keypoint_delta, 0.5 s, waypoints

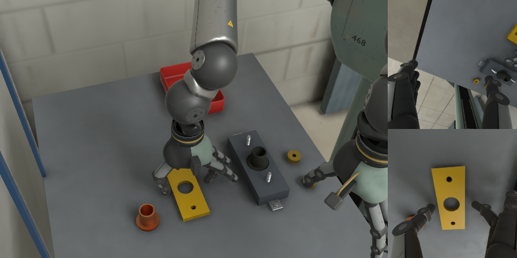R -1 762 541, -1 100 -1, 94 1 33, 72, tips 0 -44 145, 23 99 132, 0 46 146, -23 97 134. L 248 602 379, 0 100 0, -65 0 76, 126, tips 0 76 145, 23 -74 147, 0 -74 147, -23 -74 147. Base. Camera 785, 1 74 67, 100 -2 0

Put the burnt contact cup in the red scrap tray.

R530442511515500506484500495t500510500i500504497m500490500r500505496 L500500500500500500500500500 B500500500
